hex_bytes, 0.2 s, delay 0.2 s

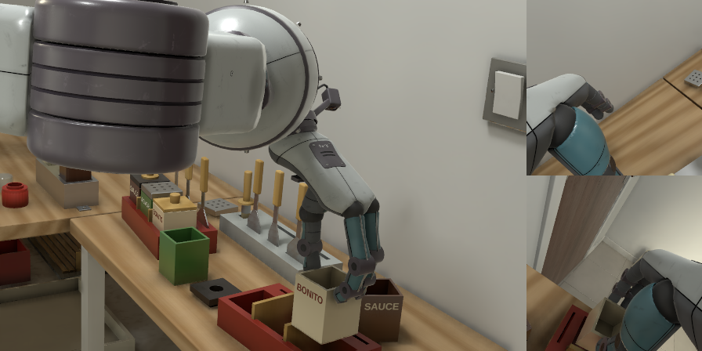R 108 377 874, 1 100 0, 59 -1 -81, 54, tips 23 20 154, 31 94 156, 5 94 155. L -354 252 1608, 0 100 0, -90 0 -44, 119, tips 21 14 152, 30 -130 154, 6 -130 154. Base. Camera 516, 2 29 96, 100 -7 0

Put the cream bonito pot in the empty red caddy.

7FF7FD8D0800800800ABF800800800800800800800800800800800800800800800000800800800800800800800800800800800800
